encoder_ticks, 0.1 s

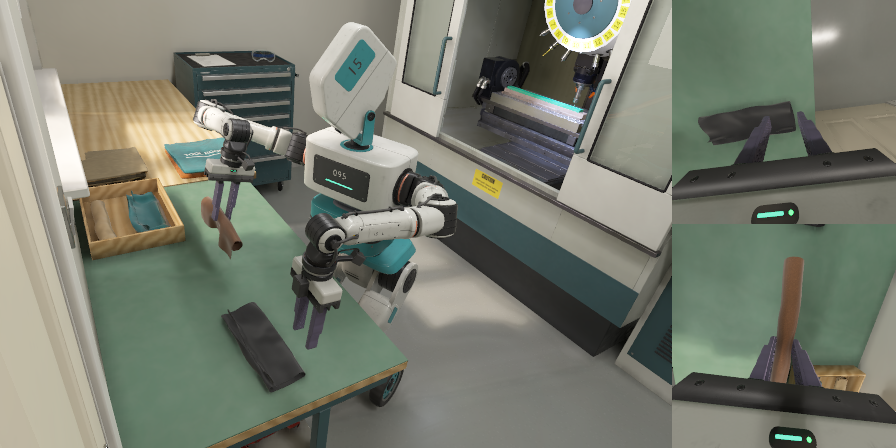R joints 117 50 -92 116 -79 98 0, 421 -218 149, 20 -8 -98, 89 -39 22, 28. L joints 111 30 -106 57 109 -90 2, 607 253 122, 7 -7 -100, 40 92 -4, 50. Torso joints 227. Base. Camera 1191 687 837, -72 -47 -51, -59 80 8
3381,2612,997,3373,1152,3167,2050,28,3307,2392,847,2697,3293,1019,2072,50,227,0,0,2048

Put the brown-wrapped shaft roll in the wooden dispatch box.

3387,2686,990,3367,1136,3184,1971,18,3307,2393,846,2698,3292,1020,2073,50,228,0,0,2048
